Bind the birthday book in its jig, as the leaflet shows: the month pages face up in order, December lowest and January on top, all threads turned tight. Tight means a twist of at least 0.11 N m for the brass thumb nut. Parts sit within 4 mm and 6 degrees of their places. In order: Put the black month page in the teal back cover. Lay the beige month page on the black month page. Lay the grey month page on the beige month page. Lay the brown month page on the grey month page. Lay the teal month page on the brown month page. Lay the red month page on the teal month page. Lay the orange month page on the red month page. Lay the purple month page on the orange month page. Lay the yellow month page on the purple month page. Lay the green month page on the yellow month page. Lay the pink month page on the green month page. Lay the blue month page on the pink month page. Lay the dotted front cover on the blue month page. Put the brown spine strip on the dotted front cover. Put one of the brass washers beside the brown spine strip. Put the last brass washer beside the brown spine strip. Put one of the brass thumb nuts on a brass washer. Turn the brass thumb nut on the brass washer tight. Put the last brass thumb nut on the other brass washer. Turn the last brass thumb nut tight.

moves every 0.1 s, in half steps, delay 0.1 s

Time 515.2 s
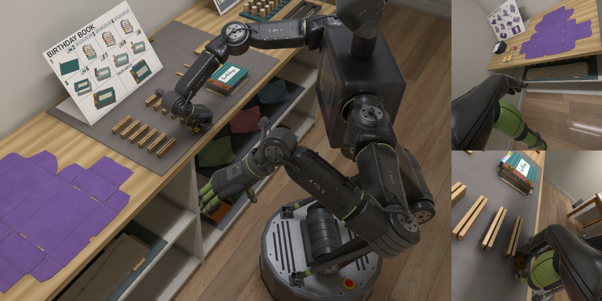C547 R473794554500600501572500570018t515522625i524556626m506553625r490540566l479539560e507717578 L498726420500600500600500502096t515512623i521394624m504394625r487393622l472396602e582708385

Rt502515497i498493497m500494497
Rr500500497
R502498501m499494498r500500497l501500498
R502488501l501500498
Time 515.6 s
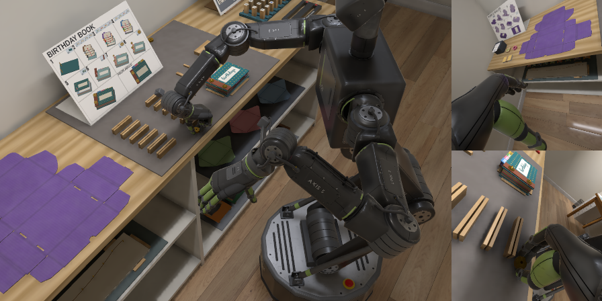C547 R472794554500600501572500570015t515524624i524557626m507552625r490540563l479539557e507717579 L498726420500600500600500502096t515512623i521394624m504394625r487393622l472396602e583708385

R502478501t501511498r500500497l500500498
R502470501t501509499i499494498m500495498r500500497l500500498
R501466502l500500498
R501460502t501510498m500496498r500501498l500501498
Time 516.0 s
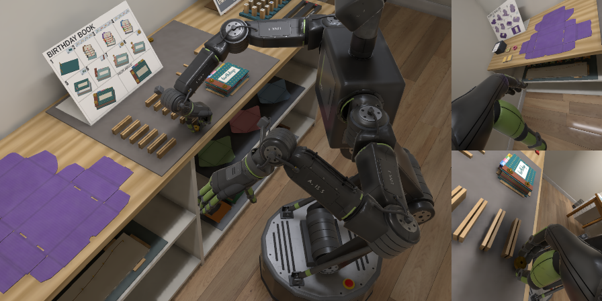C547 R472790553500600500572500570016t515523625i524556626m507552626r491540559l479539554e507714580 L498726420500600500600500502096t515512623i521394624m504394625r487393622l472396602e583708385

R502466501t501511498
hold
R503496503r499501499l500501499
hold
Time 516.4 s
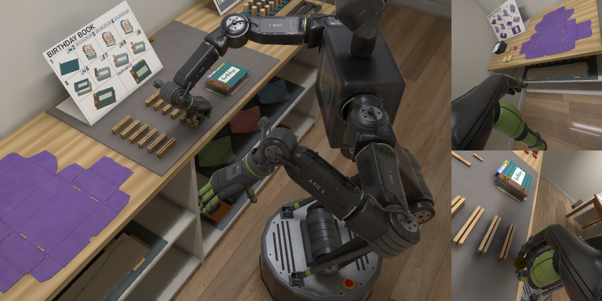C547 R472785553500600500572500570015t515523625i524556626m507552626r490541558l479540552e507711581 L498726420500600500600500502096t515512623i521394624m504394625r487393622l472396602e583708385

hold
Rr500501499l500501499
R503494503
R507474512500498500500
R514454529500496500500e505460533
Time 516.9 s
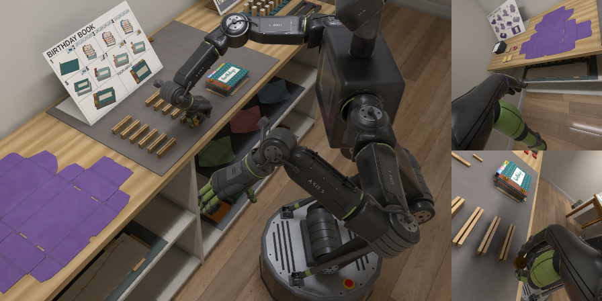C547 R473784554500600500572500570015t515523625i524556626m507552626r490542557l478542551e507711581 L498726420500600500600500502096t515512623i521394624m504394625r487393622l472396602e583708385

R529452558500492500500
R542462585500488500500
R550476602500486500500t501512497m499495497r500501499
R551484604500486500500t502514497i498493498m499494497
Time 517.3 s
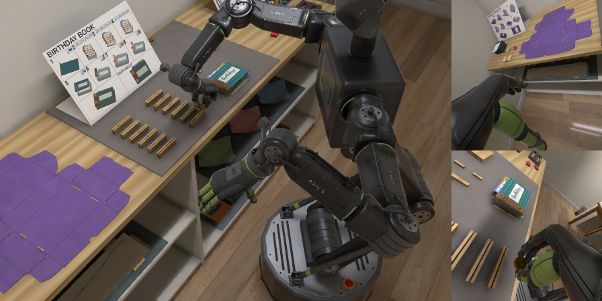C547 R481775571499600500565500576015t515523625i524556626m507552625r490542556l478542551e512700601 L498726420500600500600500502096t515512623i521394624m504394625r487393622l472396602e583708385

R551494604500486500500
R549504604501486498500
R550512602501486498500
R549520597501486498500t501514497
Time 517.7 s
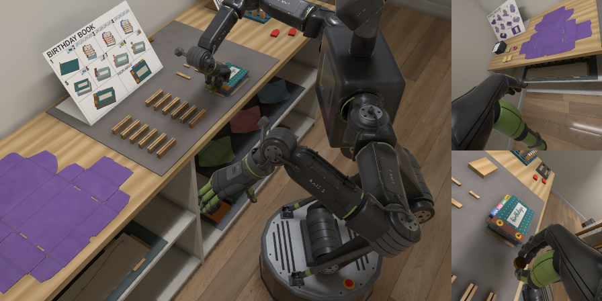C547 R491776593500600500557501582015t516524625i524556626m506551625r490543556l478542551e524698622 L498726420500600500600500502096t515512623i521394624m504394625r487393622l472396602e583708385

R539526580500488500500e547504553
R527528556502492501500
R515516527
R506504508t500510498i499494498m499496498
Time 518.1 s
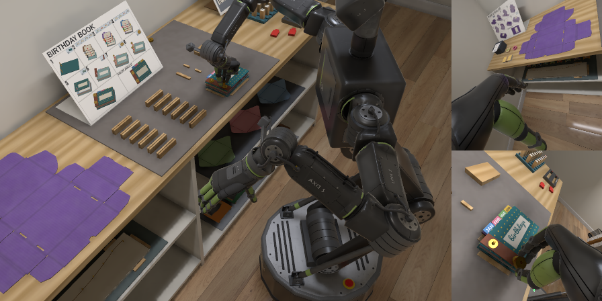C547 R497781606500600500551500586015t516524625i524556626m506551625r490543556l478542551e531700630 L498725420500600500600500502096t515512623i521394624m504394625r487393622l472396602e583708385

R502500501500500500500
hold
hold
R501504502
